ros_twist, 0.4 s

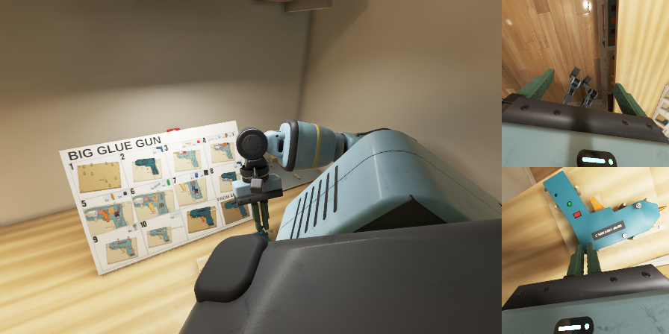R 258 -429 79, -24 27 -93, 81 58 -4, 8. L 456 252 281, 0 0 -100, 41 -91 0, 110. Base. Head -70 34. Camera 163 -84 490, 28 -78 -55, -94 -34 0

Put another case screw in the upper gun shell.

right_twist: {linear: {x: -0.001, y: 0.000, z: -0.024}, angular: {x: 0.00, y: 0.00, z: 0.00}}
right_gripper: {position: 0.005}
left_twist: {linear: {x: 0.000, y: 0.000, z: 0.000}, angular: {x: 0.00, y: 0.00, z: 0.00}}
left_gripper: {position: 0.110}
cmd_vel: {linear: {x: 0.000, y: 0.000}, angular: {z: 0.000}}
head: {pan: 0.00, tilt: 0.00}
